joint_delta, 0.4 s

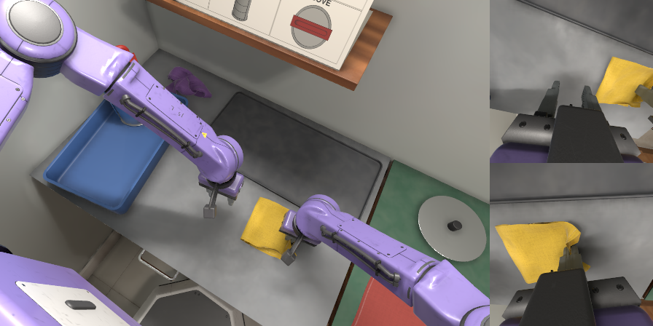R joints 88 27 50 93 -78 -53 70, 453 -116 14, -2 9 -100, 18 -98 -9, 3. L joints 104 21 45 106 -72 -56 103, 423 89 87, 0 0 -100, 17 -99 0, 45. Torso joints 834. Base. Camera 219 -79 798, 40 22 -89, 55 -84 4

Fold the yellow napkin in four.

R496494500495500502501501 L500500500499501500498500 B500500500
